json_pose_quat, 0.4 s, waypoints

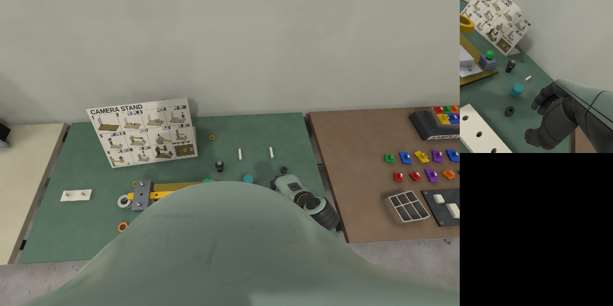R 331 -210 155, 2 -2 -100, 98 19 1, 44, tips 19 25 149, 31 88 150, 8 88 150, -13 48 80. Base. Camera 96 -4 942, 49 -3 -87, -6 -100 0
{"arm": {"position": [0.331, -0.210, 0.155], "rotation": [0.012, 0.636, 0.771, -0.001], "gripper": 0.044, "thumb": [0.019, 0.025, 0.149], "index": [0.031, 0.088, 0.150], "middle": [0.008, 0.088, 0.150], "ring": [-0.013, 0.048, 0.080]}, "base": [0.000, 0.000, 0.000]}

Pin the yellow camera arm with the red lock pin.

{"arm": {"position": [0.263, -0.307, 0.100], "rotation": [-0.001, 0.708, 0.706, 0.000], "thumb": [0.019, 0.026, 0.149], "index": [0.031, 0.087, 0.150], "middle": [0.008, 0.087, 0.150]}}
